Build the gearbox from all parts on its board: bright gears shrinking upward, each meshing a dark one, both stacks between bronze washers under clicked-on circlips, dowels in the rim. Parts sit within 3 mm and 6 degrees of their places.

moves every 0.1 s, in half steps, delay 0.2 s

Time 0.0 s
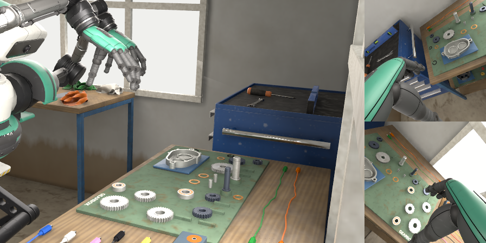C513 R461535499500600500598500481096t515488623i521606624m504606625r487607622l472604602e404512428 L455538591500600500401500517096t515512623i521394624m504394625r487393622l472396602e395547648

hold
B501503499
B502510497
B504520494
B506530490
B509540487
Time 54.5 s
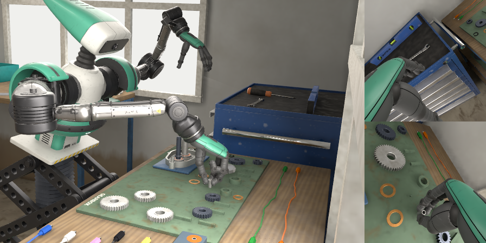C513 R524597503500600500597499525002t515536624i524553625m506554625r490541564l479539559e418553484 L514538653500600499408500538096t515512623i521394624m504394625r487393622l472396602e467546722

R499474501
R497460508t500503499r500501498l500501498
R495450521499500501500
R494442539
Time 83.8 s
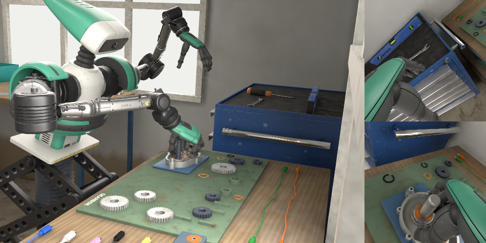C513 R509597553495595530598500517017t518524607i517567608m506545565r490542557l478541553e418553484 L514538653500600499408500538096t515512623i521394624m504394625r487393622l472396602e468547722

Rt500500499m500500506l500499503
R500490500r500500503l500500503
R500472500m500500502r500500502l500500502
R500456500r500500502
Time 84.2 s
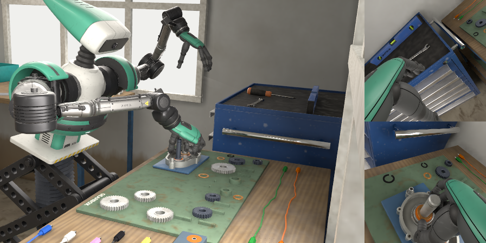C513 R509597553495595530598500517021t517522607i517572608m506543573r490540563l478540556e418553484 L514538653500600499408500538096t515512623i521394624m504394625r487393622l472396602e468547722

R499446501l501500501
R497444500t500501500i500499499r500500502l501499502e503478503
R500444497l500499501e504474504
R506454489499504501500i500499500l500499501
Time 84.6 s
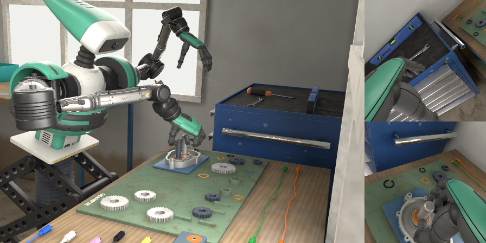C513 R509590554495595530598500517021t517521606i517573608m506543574r490541565l478540558e418551485 L514538653500600499408500538096t515512623i521394624m504394625r487393622l472396602e468547722

R513466473497512503500
R525482451496526504500
R535498430493540504500
R541510419490554507500
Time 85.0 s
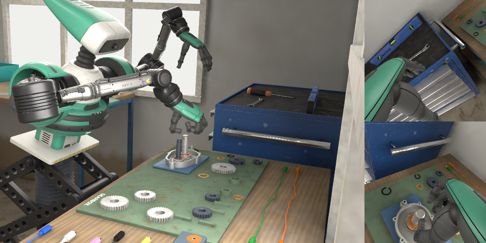C513 R510580551495595530599501514020t517522606i517571608m506543574r490541566l478539560e418546485 L514538653500600499408500538096t515512623i521394624m504394625r487393622l472396602e467546722

R541516416489562508500
R540518420489564508500e522482512
R538522424489566508500e529478516
R538522427487566507500
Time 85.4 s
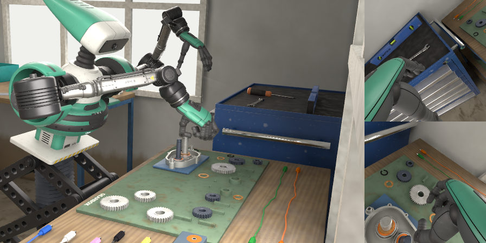C513 R518581535500597525598505479020t517522606i517571608m506543574r490541566l478539560e420544486 L514538653500600500408500538096t515512623i521394624m504394625r487393622l472396602e467546722

R537524429486566508500
R537526429487566510500
R539526429487566510500
R541526424487566510500
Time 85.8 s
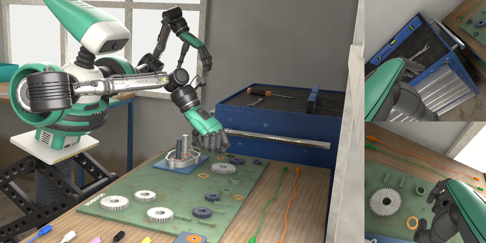C513 R525586520504599517578507438020t517522606i517571608m506543574r490541566l478539560e427541489 L514538653500600500408500538096t515512623i521394624m504394625r487393622l472396602e467546722

R544528422487566510500e570500552
R544530419489562508500
R544528422489554505500
R535524433490542504500
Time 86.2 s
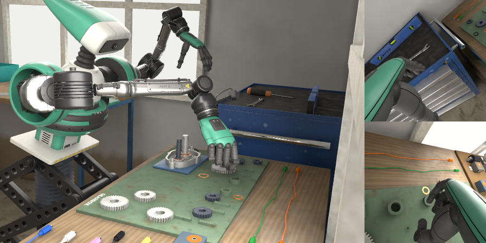C513 R533591504503600507541505409020t517522606i517571608m506543574r490541566l478539560e439541498 L514538653500600500408500538096t515512623i521394624m504394625r487393622l472396602e467546722

R526518450493526504500
R515510469496514501500
R506504486497506500500
hold
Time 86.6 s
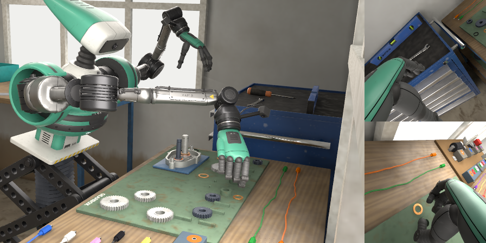C513 R540595490500600501512501401020t517522606i517571608m506543574r490541566l478539560e451545509 L514538653500600500408500538096t515512623i521394624m504394625r487393622l472396602e467546722

hold
hold
R500518500
R499534499
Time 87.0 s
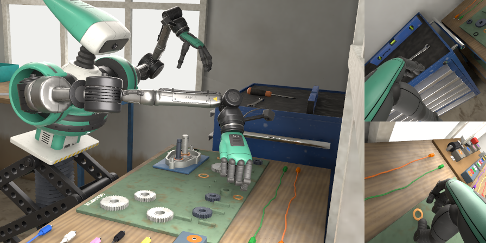C513 R541596488500600500509500400020t517522606i517571608m506543574r490541566l478539560e453546510 L514538653500600499408500538096t515512623i521394624m504394625r487393622l472396602e467546722

R499540499
R500530500t500502500i500497500
R499520501t500504500i501495500
R499510501t500504500i501495500
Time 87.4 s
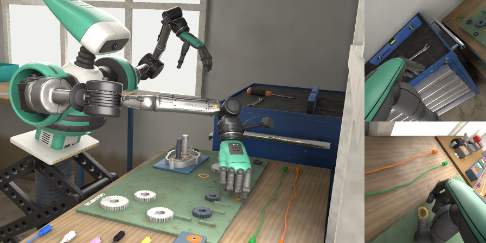C513 R541602488500600500509500400020t517522606i517571608m506543574r490541566l478539560e453548510 L514538653500600499408500538096t515512623i521394624m504394625r487393622l472396602e467546722

R499506501t500503500i500495500
Rt500502500i500495500
Rt500502500i500496501
Rt500503500i500496501
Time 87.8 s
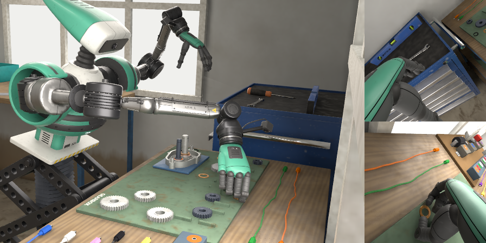C513 R541604488500600499509499400012t517527606i518565607m506543574r490541566l478539560e453549510 L513538653500600499408500538096t515512623i521394624m504394625r487393622l472396602e467546722

Rt500500499i500499500r500500499
Rt500503498i500497498m500500497r500500497l501501498
hold
R500496503i501496499m500500497r500500497l501500497
R500486500m500500497r500500497l500500498
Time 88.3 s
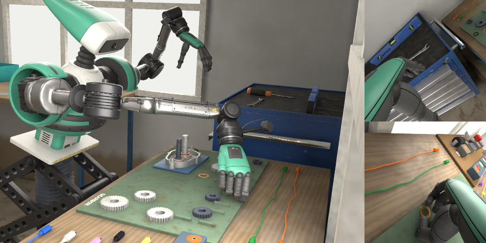C513 R541604488500600499509499400011t517528606i518564607m506543572r490541565l479539558e453549510 L513538653500600499408500538096t515512623i521394624m504394625r487393622l472396602e467546722

R500478500t500502499i501495499m500500497r500500497l500500498
R499472501m500500497r500500497l500500498e500480503
R491464511500496500500
R484456524500492500500m500500497r500501497l501501498
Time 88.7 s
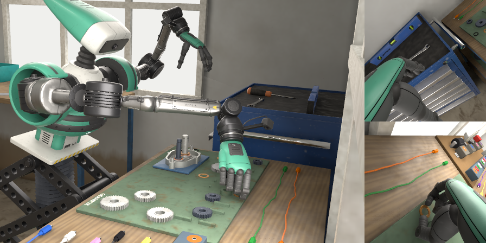C513 R541601488500600500509500400011t517528606i518565608m506543568r490540561l479540556e453549510 L514538653500600500408500538096t515512623i521394624m504394625r487393622l472396602e467546722

R468450542500482500500
R455450560500472500500
R449456568500464500500m500501499r500501499l500501499
R451464567501460501500
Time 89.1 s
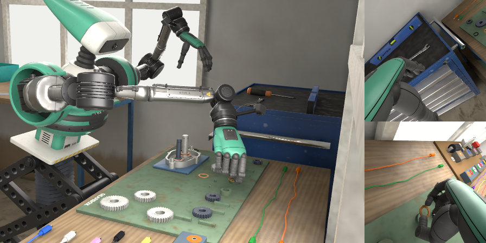C513 R537592494500600499518499402011t517528607i518564608m506544565r490541558l479540553e449543506 L514538653500600499408500538096t515512623i521394624m504394625r487393622l472396602e467546722

R454472561501460501500e451478467
R457478559501460501500
R458480557501460501500
R458482557501458501500
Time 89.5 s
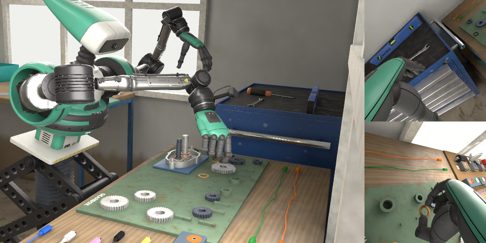C513 R527585507501600499544499410011t517528607i518564608m506544564r490542558l479541552e438538497 L514538653500600499408500538096t515512623i521394624m504394625r487393622l472396602e468547722

R458482557501458501500
R458484557501460501500
R455484560500460500500e466492482
R455486563500460500500e468492487
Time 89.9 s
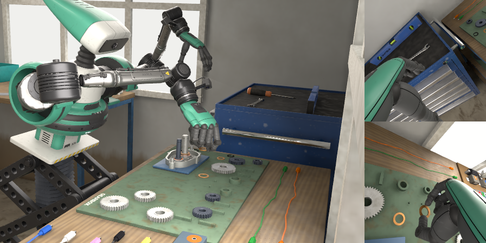C513 R519582519500600500568500427011t517528607i518564608m506544564r490542558l479541552e430536492 L514538653500600499408500538096t515512623i521394624m504394625r487393622l472396602e468547722

R452488566501464501500e473494490
R454490564501468501500e480498491
R461494552501476501500e487498496
R472496538500484500500
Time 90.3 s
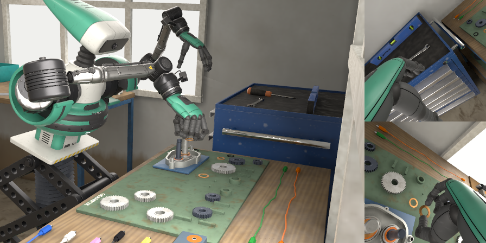C513 R509579532500600500585500447011t517528607i518564608m506544564r490542558l479541552e424535490 L514538653500600499408500538096t515512623i521394624m504394625r487393622l472396602e467546722

R487498521
R496498507
R500498500501500501500
hold
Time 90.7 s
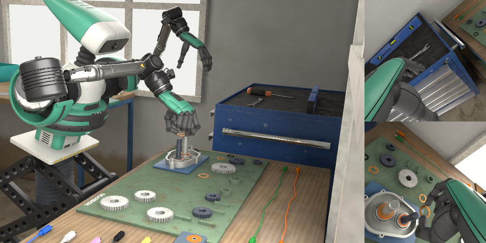C513 R505579539500600499590499456011t517528607i518564608m506544564r490542558l479541552e422535489 L514538653500600499408500538096t515512623i521394624m504394625r487393622l472396602e467546722

R500500500
R499500501499500501500
R498502507487500507500
R498502513473500512500i501494497
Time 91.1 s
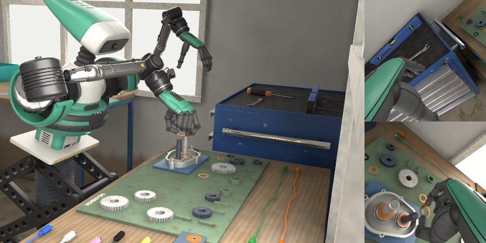C513 R505579539500600500590500456011t517528607i518564608m506544564r490542558l479541552e422535489 L514538653500600499408500538096t515512623i521394624m504394625r487393622l472396602e467546722

R498506518466500516500
R498506518464500518500
R498508513464500518500
R500510508467500515500e546474548
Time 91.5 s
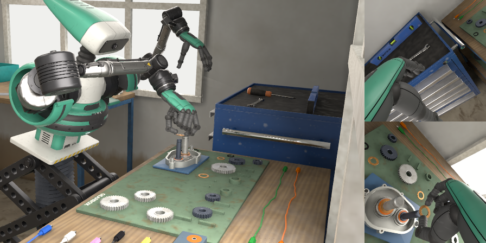C513 R504580541491598482590500456011t518528607i518564608m506544564r490542558l479541552e429531494 L514538653500600500408500538096t515512623i521394624m504394625r487393622l472396602e467546722

R500514503479500510500
R500516500
R497512497
R496506496
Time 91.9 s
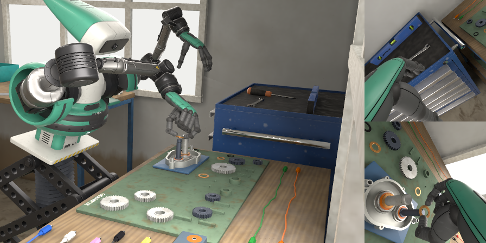C513 R504582542482592464589500455011t518528607i518564608m506544564r490542558l479541552e438527502 L514538653500600500408500538096t515512623i521394624m504394625r487393622l472396602e467546722

R497502494507500496500
R497502494517500492500
R497502494527500488500
R496502496533500485500
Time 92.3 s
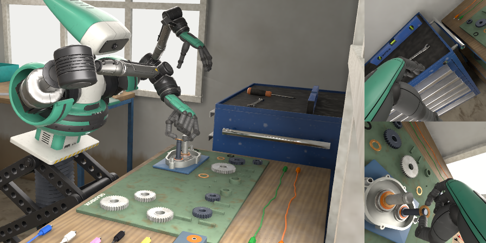C513 R503583541484593467590500456011t518528607i518564608m506544564r490542558l479541552e437528501 L514538653500600499408500538096t515512623i521394624m504394625r487393622l472396602e467546722

R497502497536500482500
R499504499536500482500
R499506499531500484500
R499508499529500486500e459524475
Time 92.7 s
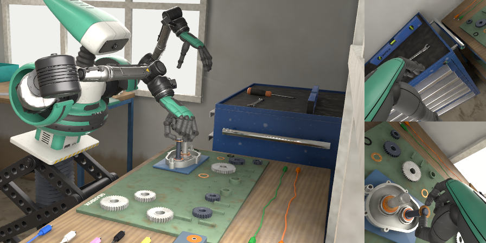C513 R503584541494599489590500456011t518528607i518564608m506544564r490542558l479541552e429533493 L514538653500600499408500538096t515512623i521394624m504394625r487393622l472396602e467546722

R499510499524500488500e461516479
R499512499523500489500e466522482
R499514499523500489500e468528484
R499514499521500490500e466528482
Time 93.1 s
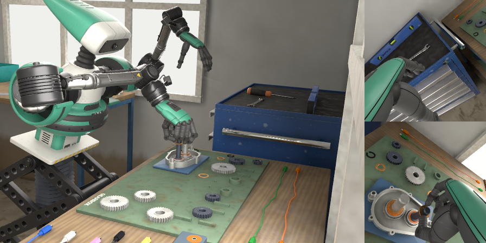C513 R504586542504600508590500456011t518528607i518564608m506544564r490542558l479541552e420538487 L514538653500600499408500538096t515512623i521394624m504394625r487393622l472396602e467546722

R499512499517500492500e472518488
R499518499513500493500
R500526500
R500534500
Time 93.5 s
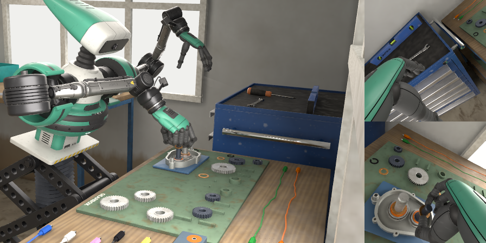C513 R504589542510597521590500456011t518528607i518564608m506544564r490542558l479541552e414543484 L514538653500600499408500538096t515512623i521394624m504394625r487393622l472396602e467546722

R499534501
R499526501i500496498
R500516500t500501500i500499500
R500510500t500499500i500501500
